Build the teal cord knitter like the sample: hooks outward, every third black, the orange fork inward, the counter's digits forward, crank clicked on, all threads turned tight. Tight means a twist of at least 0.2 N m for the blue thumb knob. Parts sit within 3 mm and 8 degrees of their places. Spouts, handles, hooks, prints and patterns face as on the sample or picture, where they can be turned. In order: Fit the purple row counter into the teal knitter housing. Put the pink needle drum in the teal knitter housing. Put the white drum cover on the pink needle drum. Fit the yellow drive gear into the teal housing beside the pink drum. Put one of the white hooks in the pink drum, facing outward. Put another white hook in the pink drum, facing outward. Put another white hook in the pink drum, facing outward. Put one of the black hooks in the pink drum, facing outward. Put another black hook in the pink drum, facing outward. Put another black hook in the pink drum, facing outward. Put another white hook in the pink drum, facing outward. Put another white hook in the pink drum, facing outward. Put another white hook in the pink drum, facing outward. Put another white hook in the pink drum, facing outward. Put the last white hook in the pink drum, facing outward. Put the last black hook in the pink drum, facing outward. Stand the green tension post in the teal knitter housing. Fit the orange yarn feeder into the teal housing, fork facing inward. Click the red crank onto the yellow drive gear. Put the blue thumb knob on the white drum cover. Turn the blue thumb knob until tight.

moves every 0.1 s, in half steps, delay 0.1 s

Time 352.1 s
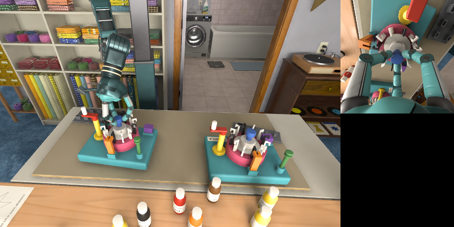C536 R453598382500600500546500589025t500479652i518510652m482510652e437560456

R500500500500598500500t500515493m516491491
R500498500500590500500
R500498500500558500500
Rt500513495i487492494m513492494
R498498500500504500500t500510496i489493495m510494495
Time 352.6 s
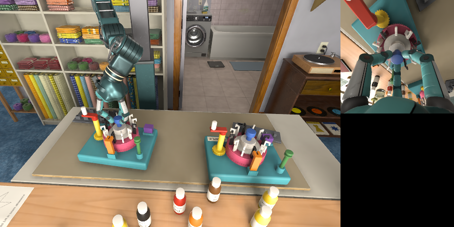C536 R453598382500600500595500531025t500479652i518510652m482510651e443544448

hold
Rm510493495
Rt500508497i492495496m508495496
R500498500500498500500t500503499i497498499m503498499
R500500500500496500500t500499500i501500500m499500500
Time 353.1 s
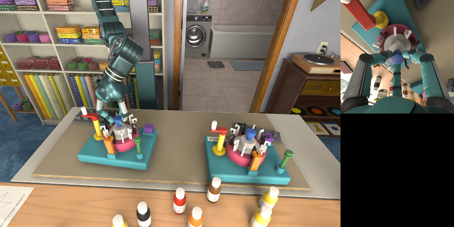C536 R453598382500600500595500530025t500479652i518511652m482510652e443544447

R500500500500492500500t500499500m499501500
R500500500500486500500t500498500i501501500m498501500
R500500500500458500500t500498500i502501500m498501500
R500500500500428500500t500497500i503502500m498501500
R498502502500410500500
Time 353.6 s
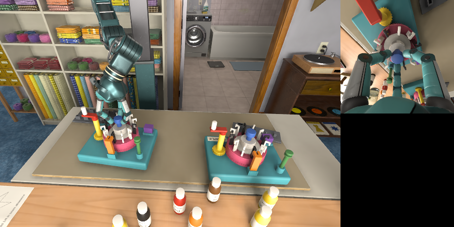C536 R453598381500600500587500550031t500476653i521512652m479512652e442547449

R498500502500408500500
R500500502500408500500m499501500
R500500502500408498500t500504500i498499500m502499500
R500500500500410498500t500506500i496498500m504498500
R498500500498416500500t500506500i496498500
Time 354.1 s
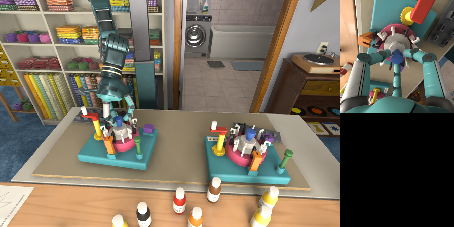C536 R453598382500600500522500598033t500476653i522513652m479512652e436561457

R498500500498442500500t500501499i496497500m504498500
R500500502500480500500t500502499i499499500m501500500
R500500502502532500500t500508497i493496497m507496497
R500500500500572500500t500513495i487492493m514492493
R500500500500592500500t500517493i483490490m518490490
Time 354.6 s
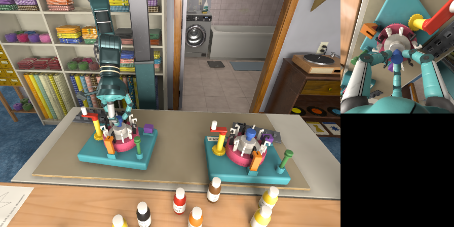C536 R453598381500600500505500600026t500479653i519511652m481511652e433563458

R500500502500596500500t500515493
R500500502500598500500
R500498502500598500500m516490491
R500498500500598502500
R500498500500590502500t500511495i488493494m513492494
